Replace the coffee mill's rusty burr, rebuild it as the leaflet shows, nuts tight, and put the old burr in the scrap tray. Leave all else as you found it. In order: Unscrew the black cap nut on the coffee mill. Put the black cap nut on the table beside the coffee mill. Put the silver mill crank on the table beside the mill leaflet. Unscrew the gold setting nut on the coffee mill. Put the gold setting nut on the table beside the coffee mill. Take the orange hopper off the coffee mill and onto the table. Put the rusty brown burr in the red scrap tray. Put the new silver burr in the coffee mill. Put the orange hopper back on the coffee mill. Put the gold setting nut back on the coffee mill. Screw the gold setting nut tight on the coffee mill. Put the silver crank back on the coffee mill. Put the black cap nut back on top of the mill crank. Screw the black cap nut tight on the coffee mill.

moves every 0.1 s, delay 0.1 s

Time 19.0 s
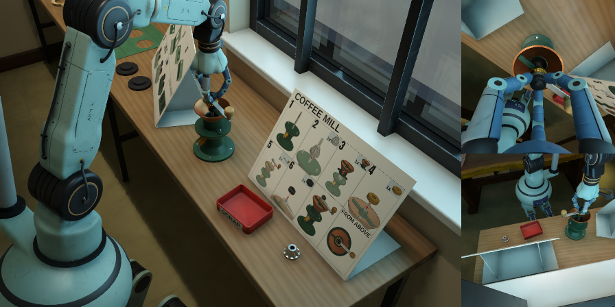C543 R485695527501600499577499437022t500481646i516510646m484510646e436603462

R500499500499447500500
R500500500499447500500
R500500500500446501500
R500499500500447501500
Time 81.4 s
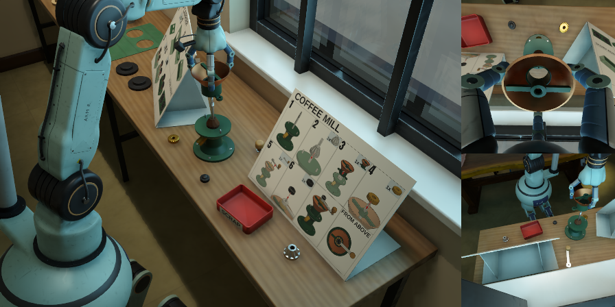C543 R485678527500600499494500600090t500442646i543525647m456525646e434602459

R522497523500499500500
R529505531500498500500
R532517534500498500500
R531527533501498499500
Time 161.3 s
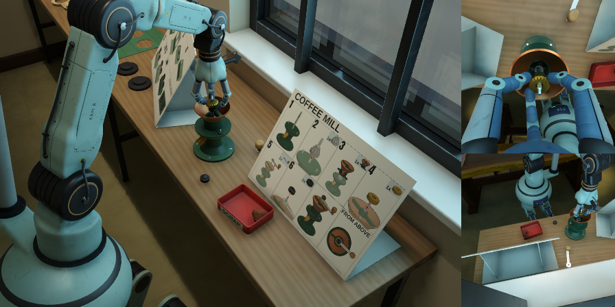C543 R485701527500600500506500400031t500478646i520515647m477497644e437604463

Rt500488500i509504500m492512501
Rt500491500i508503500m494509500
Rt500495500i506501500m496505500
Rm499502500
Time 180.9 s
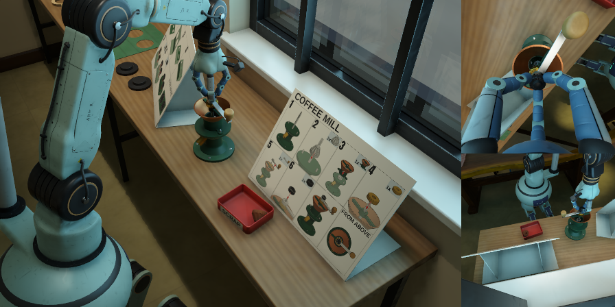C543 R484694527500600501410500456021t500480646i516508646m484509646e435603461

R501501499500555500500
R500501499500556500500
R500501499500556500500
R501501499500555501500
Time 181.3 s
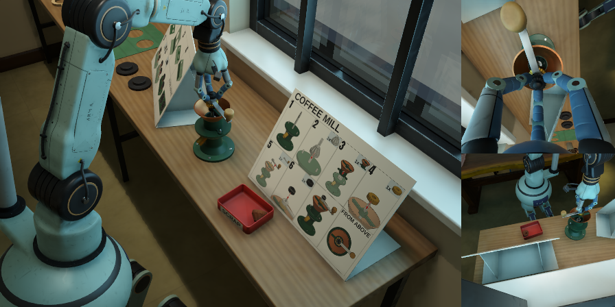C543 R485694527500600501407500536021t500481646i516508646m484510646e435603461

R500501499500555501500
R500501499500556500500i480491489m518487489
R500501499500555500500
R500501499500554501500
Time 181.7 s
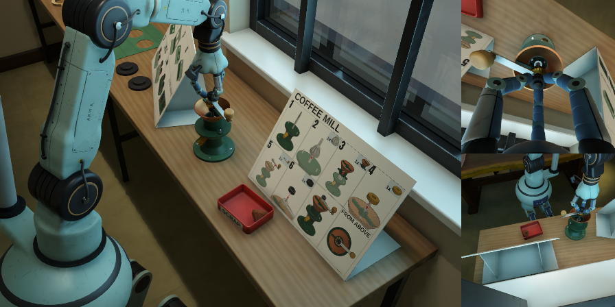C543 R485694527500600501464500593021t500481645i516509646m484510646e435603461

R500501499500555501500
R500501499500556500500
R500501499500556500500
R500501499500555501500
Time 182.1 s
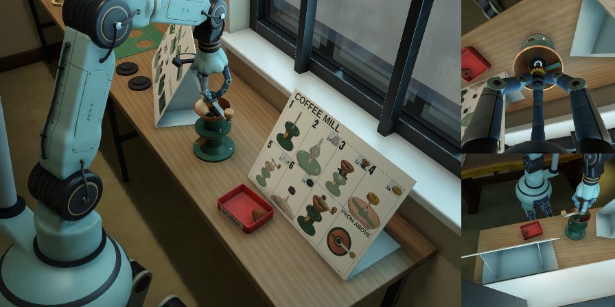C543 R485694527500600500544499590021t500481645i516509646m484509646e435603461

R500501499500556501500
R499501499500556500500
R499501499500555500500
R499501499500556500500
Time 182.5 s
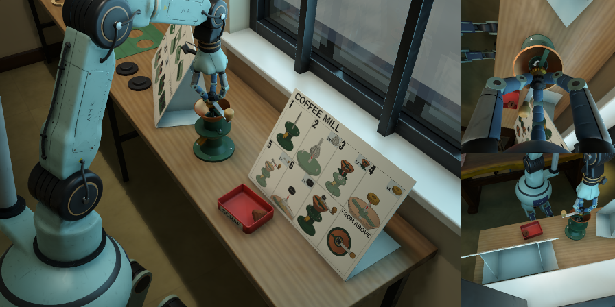C543 R485694527500600500596500527021t500481645i516509646m484509646e435603461

R500501499500554501500
R499501500500554501500
R499501500500555500500
R499501500500556500500
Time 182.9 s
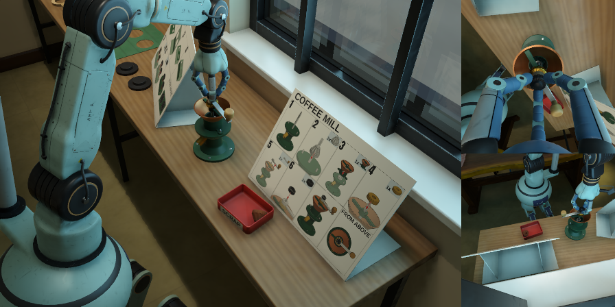C543 R485694527500600500585500448021t500481645i516509646m484509646e436603461

R499501500500556500500
R499501500500555500500
R499501500500555500500
R499501500500554500500
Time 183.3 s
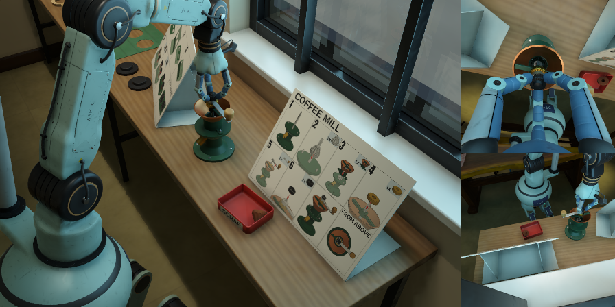C543 R485694527500600500518500402021t500481645i516509646m484509646e435603461

R500501500500551500500t500511495i485492492m514490492
R500501500500531500500t500504499i495497498m505497498
R500501500500506500500t500499500i501501500m499500500
R500501500500479500500t500497500i502502500m497501500
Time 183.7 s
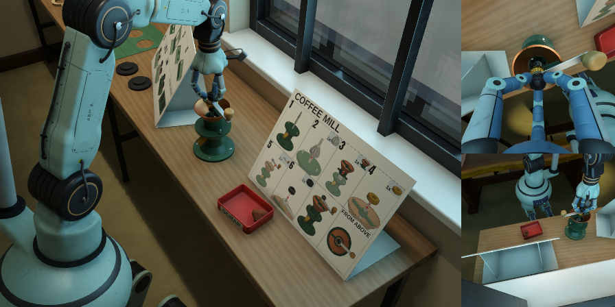C543 R485694527500600500462500408023t500480646i517509646m484510646e435603461

R500501500500458500500t500495500i504503500m496502500
R500501500500450500500t500492500i508505500m493505500
R500500500500447500500i507504500
R500500500500448500500t500497500i504502500
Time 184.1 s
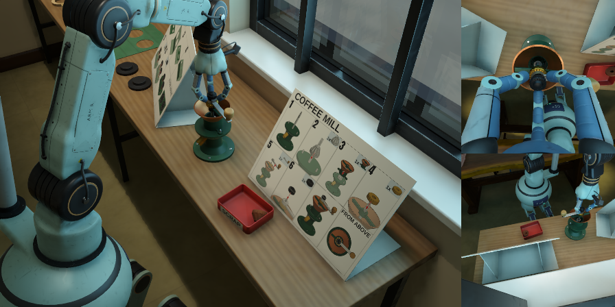C543 R485695527500600500522500402037t500473646i523513646m478513646e435603461

R500500500500448500500
R500500500500448500500
R500500500500448500500
R500500500500448500500
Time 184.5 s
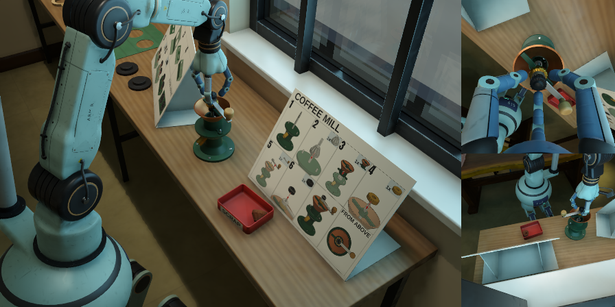C543 R485695527500600500585500447042t500471646i525514646m475515646e435603461

R500500500500448500500
R500500500500448500500
R500500500500449500500
R500500500500448499500
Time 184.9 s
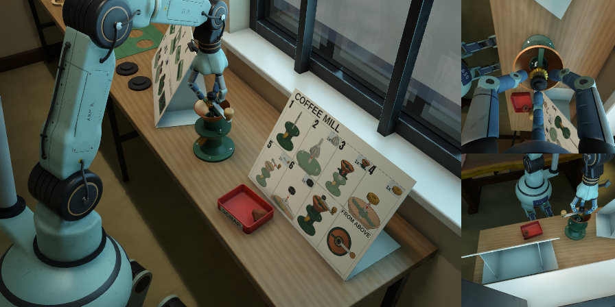C543 R485695527500600500597500522042t500471646i525514646m475515646e435603461

R500500500500448499500
R500500500500448500500
R500500501500448500500
R500500501500449500500
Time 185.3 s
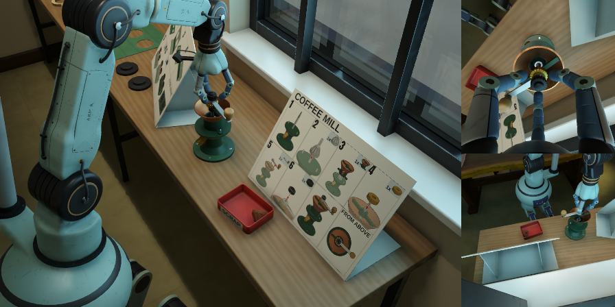C543 R485695527500600501552499585042t500471646i525514646m475515646e435603461

R500500500499449500500
R500500500499448499500
R500500500500448499500
R500500500500448500500
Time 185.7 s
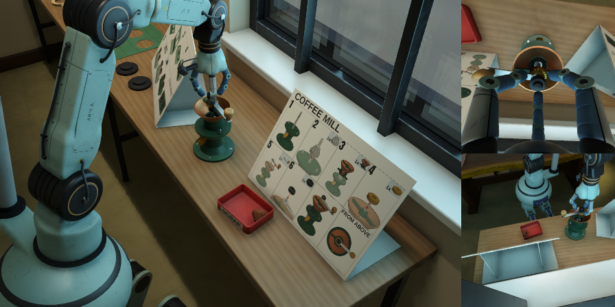C543 R485695527500600500477500597042t500471646i525514646m475515646e435603461

R500500500500448500500
R500500500500449500500
R500500499500449500500
R500500500500448499500
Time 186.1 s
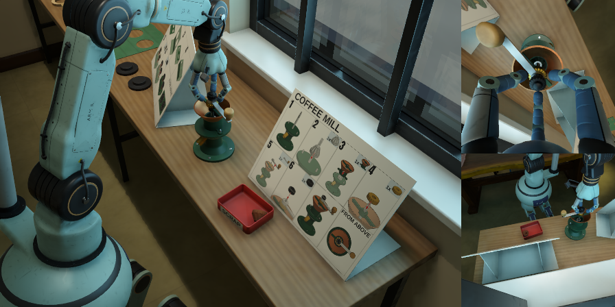C543 R485695527500600501415499553042t500471646i525514646m475515646e435603461

R500500500500447499500
R500500500500448500500
R500500500500450500500
R500500500500457499500
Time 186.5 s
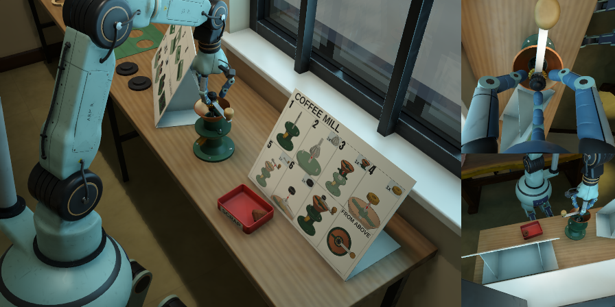C543 R485695527500600501403500477042t500471646i525514646m475515646e435603461

R500500500500466499500t500504500i496498500m503498500
R500500500500481500500
R500500500500493500500t500504500i496498500m503498500
Rt500504500i496498500m503498500
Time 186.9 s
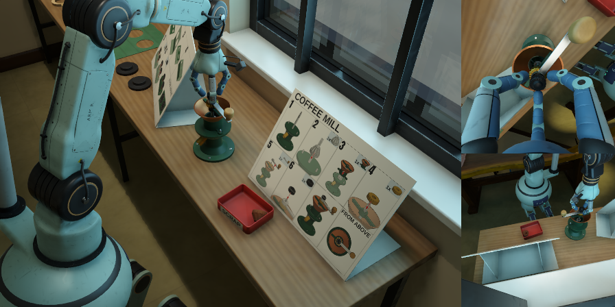C543 R485695527500600501421500439035t500475646i522513646m477513646e435603461

R500500500500501500500i496498500m503498500
Rt500504500i496498500m503498500
Rt500504500i496498500m503498500
Ri496498500m503498500
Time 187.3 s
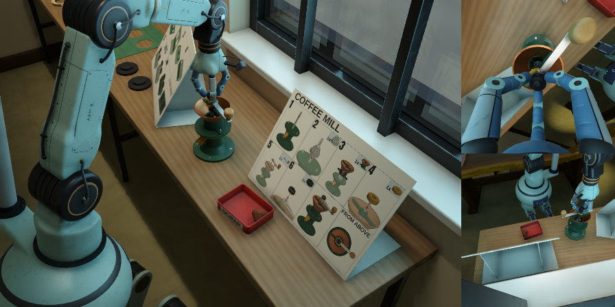C543 R485695527500600501420500439026t500479646i518510647m481511646e435603461

Rt500499500i501500500m503498500
R499500500500504500500t500498500i501500500m504498500
R500500500500523500500t500506498i492495496m506497497
R500500500500543500500t500512496i485492493m512493494
R500500500500552501500
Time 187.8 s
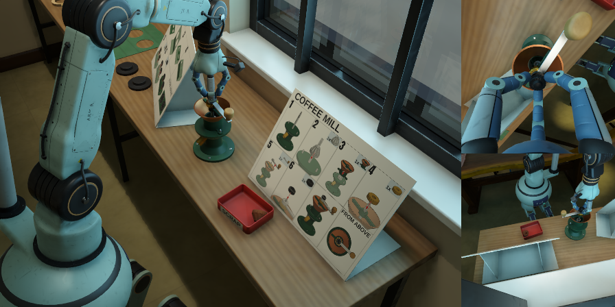C543 R484695527500600501412500452024t500479646i517509647m484510646e435603461

R500500500500555501500t500511495i485492493m512491493
R500500500500555500500t500513494i484491491m514490491
R500500500500554500500t500514493i482490490m516489490
R500500500500555500500t500516492i480489488m518488488
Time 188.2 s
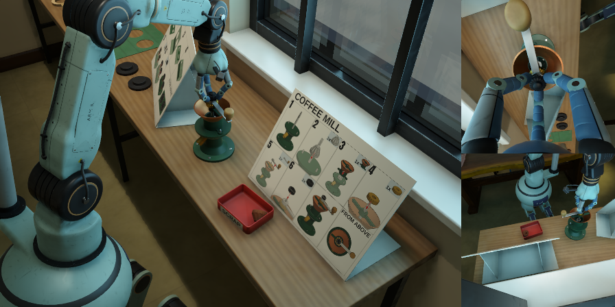C543 R485695527500600500405500530022t500481646i516509646m484510646e435603461

R500500500500554501500m518488489
R500500500500555501500t500515493
R500500499500554500500
R500500499500554500500
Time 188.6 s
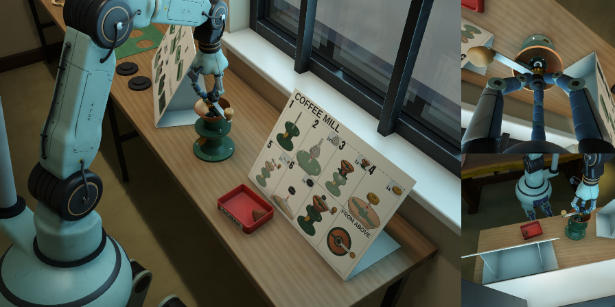C543 R485695527500600500458500591021t500481646i516509646m484510646e436603461

R500500499500553500500
R500500499500555500500
R500500500500556500500
R500500499501555500500
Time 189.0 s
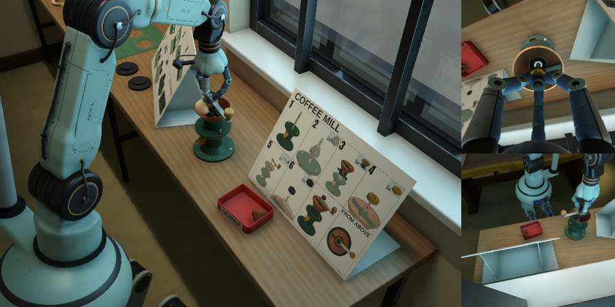C543 R485695527500600500538500593021t500481646i516509646m485510646e435603461

R499500499501553500500
R499500499500555501500i479490488m517487489
R500500500500555501500
R500500500500555500500
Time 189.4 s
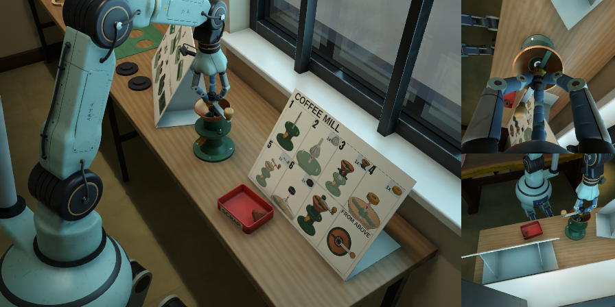C543 R485695527500600500593500536021t500481646i516509646m485511646e436603461

R499500499500555500500
R499500499500555500500
R499500499500554500500
R499500500500553500500
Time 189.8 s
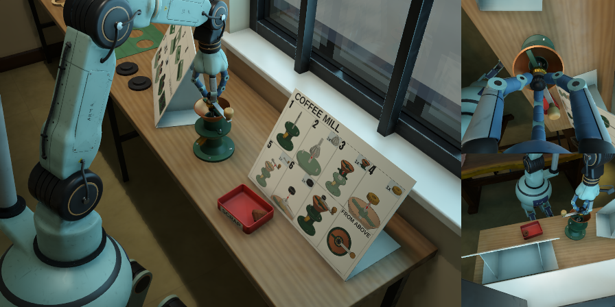C543 R485695527500600500589500454021t500481646i516510646m484510646e436603461

R499500500500555500500
R499500500500555500500
R499500500501554500500
R499500500501554500500
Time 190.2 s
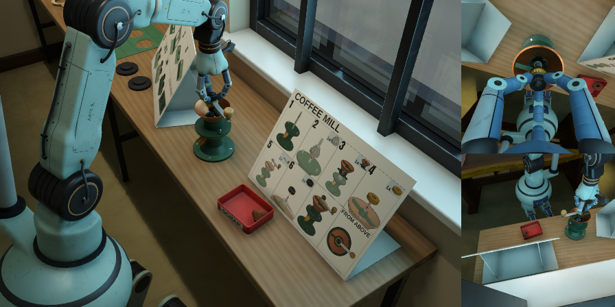C543 R485695527500600500527500404021t500481646i516510646m484510646e436603462

R499500500500551501500t500511495i484492492m513490493
R499500500500531501500t500504499i494497498m505497498
R499500500500506500500t500499500i501501500m499501500
R500500500500479499500t500497500i502502500m497502500
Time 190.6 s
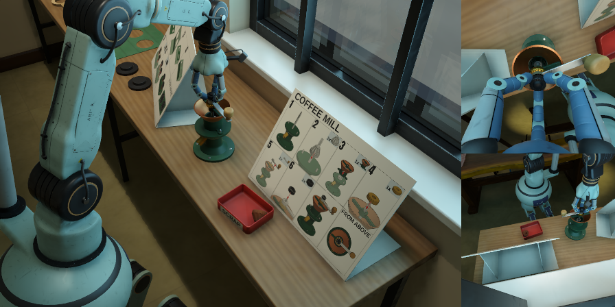C543 R485695527500600501462500407022t500480646i516510646m484510646e436603461

R500500500500458500500t500496500i504503500m496502500
R500500500500450500500t500492500i508504500m492504500
R500500500500448500500
R500500500500448499500t500496500
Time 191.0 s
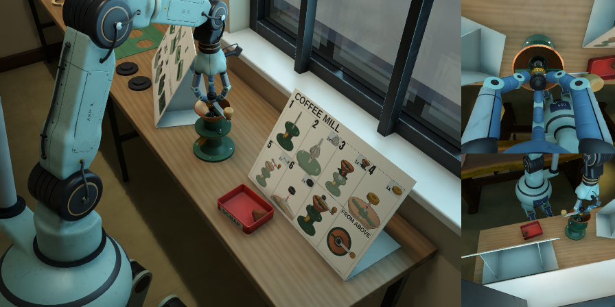C543 R485695527500600501521501402036t500473647i522513647m478513646e435603461

R500500500500448499500
R500500500500448500500
R500500500500447500500
R500500500500449500500
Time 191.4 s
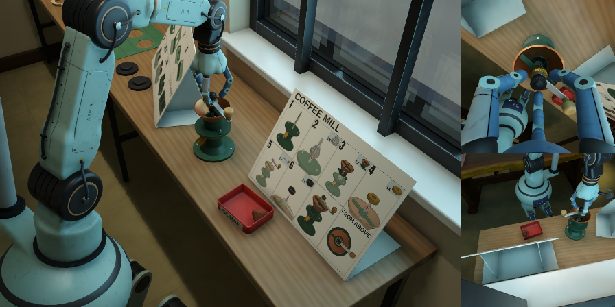C543 R484695527500600501579500439042t500471647i525515647m475515646e435603461

R500500500500449500500
R500500500500448500500
R500500500500448499500
R500500500500448499500
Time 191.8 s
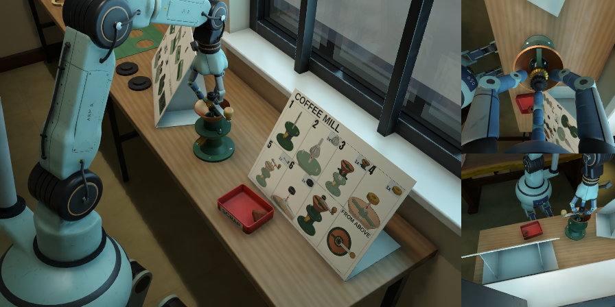C543 R484695527500600501599500512042t500471647i525515647m475515646e435603461

R500500500499449500500
R501500501499448500500
R500500501500449500500
R500500500500449500500
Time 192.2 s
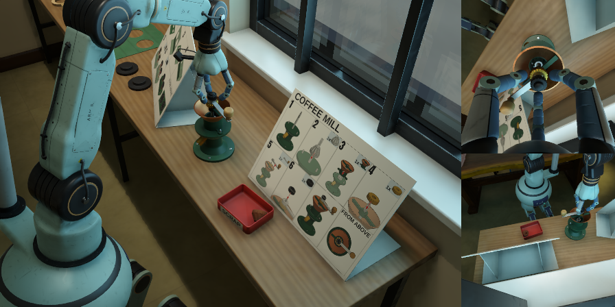C543 R485695527500600500561500580042t500471647i525515647m475515646e436603461

R500500499500448500500
R500500500500447500500
R500500500500448499500
R500500500500449499500
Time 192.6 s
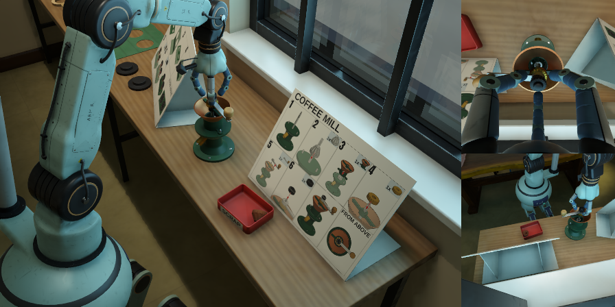C543 R485695527500600500486499599042t500471647i525515647m475515646e436603461

R500500500500448500500
R500500500500448500500
R500500500500449499500
R500500500500448499500
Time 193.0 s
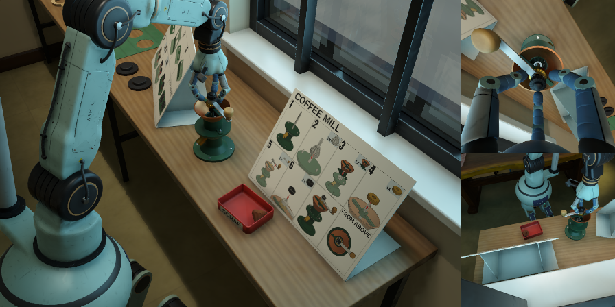C543 R485695527500600501415499553042t500471647i525515647m475515646e435603461

R500500500500447500500
R500500500499449500500
R500500500500450499500
R500500500500457500500
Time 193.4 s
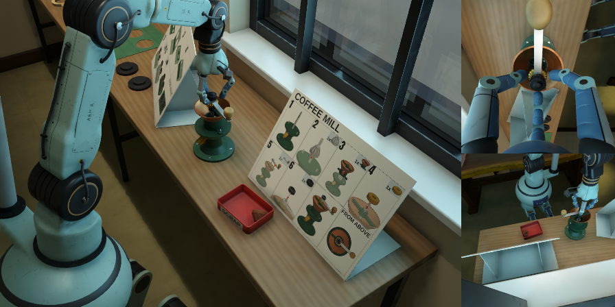C543 R485695527500600500401500486042t500471647i525515647m475515646e436603461

R500500500500466500500t500505500i496497500m503498501
R500500500500480500500
R500500500500492500500t500505500i496497500m504498500
Rt500505500i495497500m505497500
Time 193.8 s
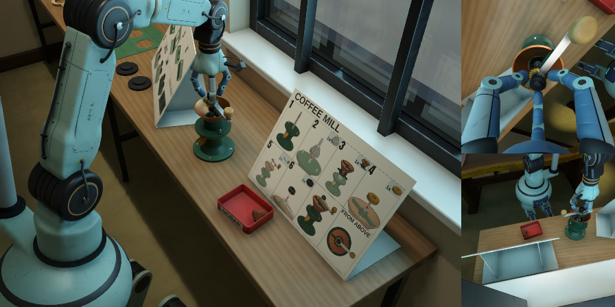C543 R485695527500600500420500440037t500475647i523513647m476514647e436603461

R500500500500501500500t500505500i495498500m505497500
R500500500500502500500t500505500i495498500m505497500
Rt500501500i495497500m505497500
Ri499499500m505497500
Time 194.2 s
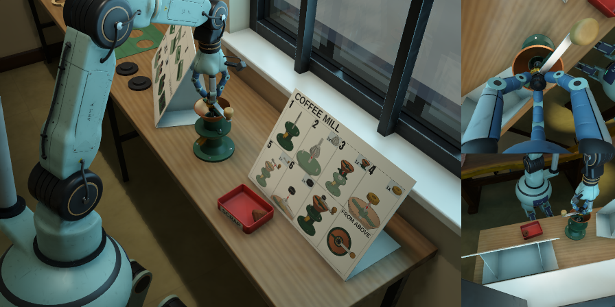C543 R485695527500600500420500439025t500480647i518511647m482511647e436603461

Rt500505498i495497497m505497497
R500500500500504500500t500512495i487493493m512493493
R500500500500523500500t500516492i481490489m517490489
R500500500500543500500t500513494i485492492m514492492
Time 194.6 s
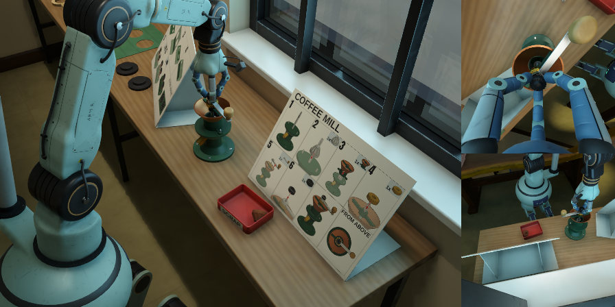C543 R485695527500600500416500445022t500481647i517509647m484510647e436603461

R500500500500553500500t500512495m513491493
R499499499500554500500t500513494i483491491m515490491
R499499499500555500500t500515493i481490489m517489490
R500500500500555500500t500517492i480489488m519488488
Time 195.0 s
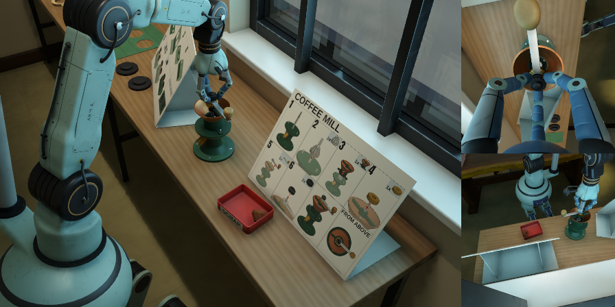C543 R485695527500600500402500521021t500481646i516509646m484509646e435603461

R500500500500554501500
R500499500500555501500
R500499500500554500500
R499499500500555500500
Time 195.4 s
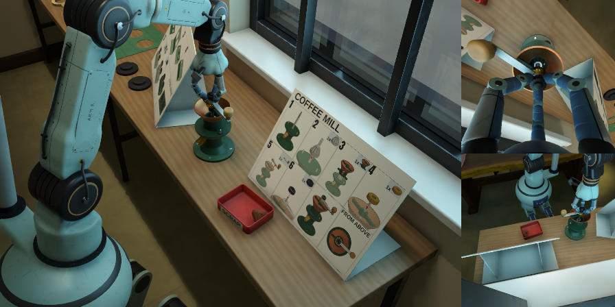C543 R485695527500600500449500586021t500481646i516509646m484509646e436603462

R500499500501554500500
R500500500501555500500
R500499500500555500500
R500499500500554501500
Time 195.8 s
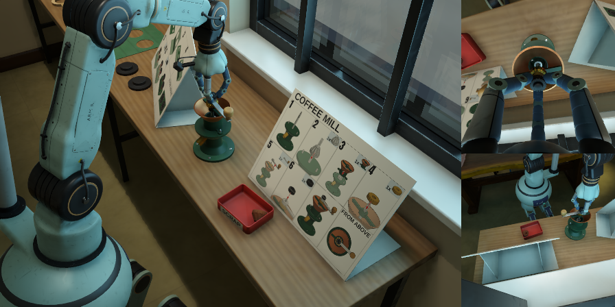C543 R485695527500600501528499596021t500482646i516509646m484510646e435603461

R500500500500555501500
R500499500500554500500
R499499500500555500500
R499500499501555500500
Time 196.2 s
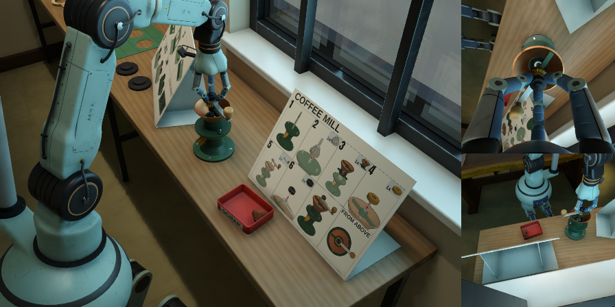C543 R485695527500600500589500545021t500481646i516509646m484510646e436603462

R500500499501555500500
R500499500500554500500
R500499500500555500500
R500499500500554500500
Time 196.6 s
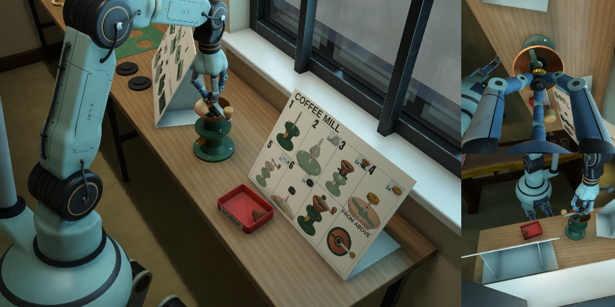C543 R485695527500600500594500465021t500482646i516509646m484510646e436603461

R500499500500555500500
R500500500500554500500
R500500499500555500500
R500499499500555500500
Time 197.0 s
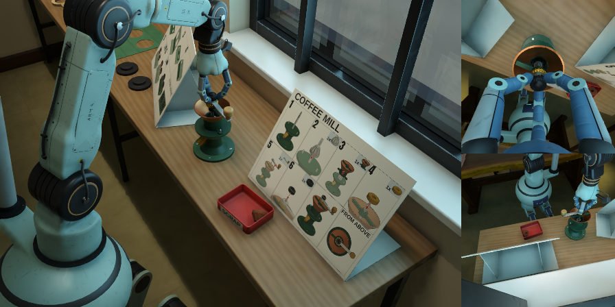C543 R485695527500600500537500407021t500482646i516509646m484510646e436603462

R500499500500553500500
R500499500501549500500t500512494i485491492m514490492
R499499499501531500500t500504499i495497498m505496498
R500499500500506500500t500499500i501500500m499500500
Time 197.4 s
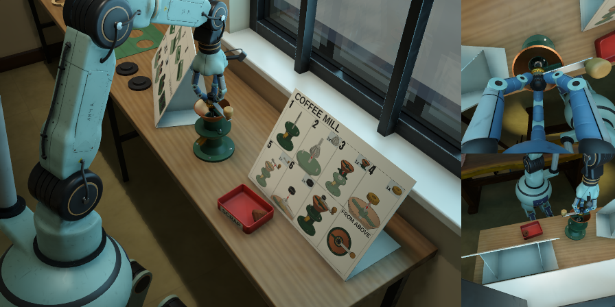C543 R485695527500600501464501407022t500481646i516509646m484510646e436603461

R500500500499479500500t500497500i502502500m497502500
R500500500500458500500t500496499i504503499m496503499
R500500500500449500500t500491500i508505500m492505500
R500500500500447500500t500493500i507504500m494504500
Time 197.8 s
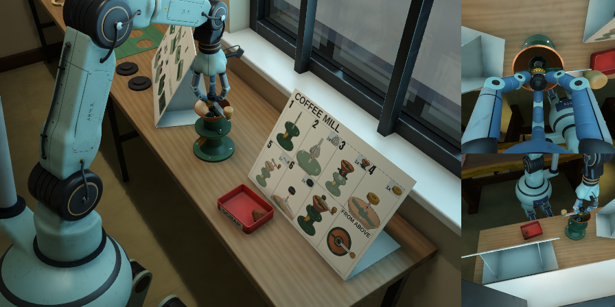C543 R485695527500600501502501400030t500477646i520512646m480512646e436603461

R500500500500448500500i504502500
R500500500500448500500
R500500500500447499500m499500500
R500500500500448499500
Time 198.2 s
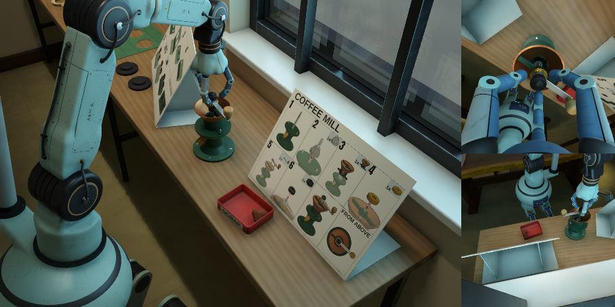C543 R485695527500600500573500431042t500471647i525514646m475515646e436603461

R500500500500448500500
R500500500500448500500
R500500500500449500500
R500500500500449500500
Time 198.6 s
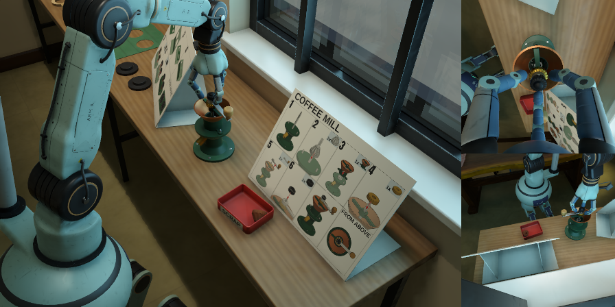C543 R485695527500600501600500503042t500471647i525514646m475515646e435603461

R500500500500448500500
R500500500500448500500
R500500500500449499500
R500500500500448499500
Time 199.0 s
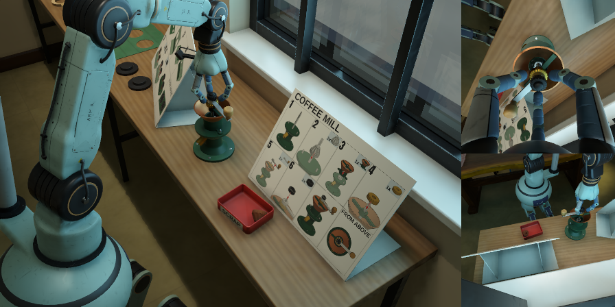C543 R485695527500600501569500573042t500471647i525514646m475515646e436603461

R500500500499448500500
R500500500499449500500
R500500500500448500500
R500500500500449500500
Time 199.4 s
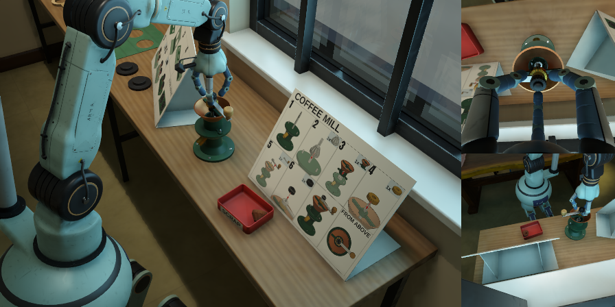C543 R485695527500600500497500600042t500471647i525514646m475515646e436603461

R500500500500448499500
R500500500500449499500
R500500500500449500500
R500500500500448500500
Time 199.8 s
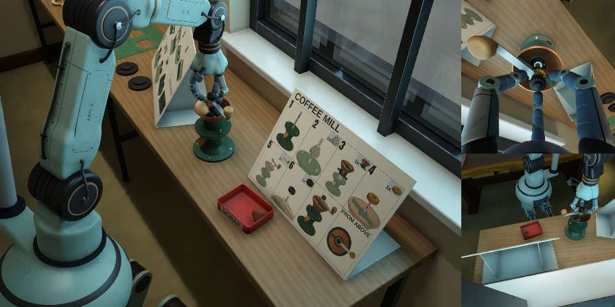C543 R485695527500600500427500568042t500471647i525514646m475515646e435603461

R500500500500448500500
R500500500500449499500
R500500500500449499500
R500500500500450500500
